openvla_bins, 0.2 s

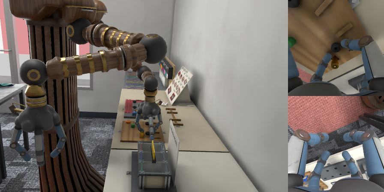R -350 198 821, -5 96 29, 93 -6 37, 60, tips 0 -40 179, 40 0 179, 0 40 179, -40 0 179. L 24 200 1422, -5 96 28, 99 1 14, 44, tips 0 32 179, 144 0 159, 0 -32 179, -144 0 158. Base. Camera 644, 5 -96 -29

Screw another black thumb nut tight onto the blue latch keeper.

128 128 128 128 128 128 78 128 128 128 128 128 128 128 128 128 128 128 128 128 125 127 128 128 128 57 128 128 128 128 128 128 128 128 128 128 128 128 128 128 128
